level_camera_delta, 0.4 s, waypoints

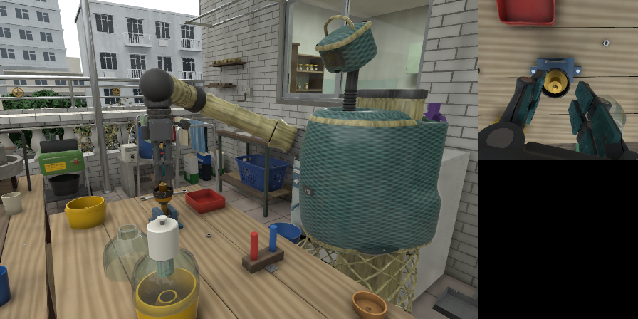R -210 224 738, 1 100 0, 31 -1 -95, 45. Camera 390, 0 25 97, 100 0 0

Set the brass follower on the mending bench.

R496500502500500501500
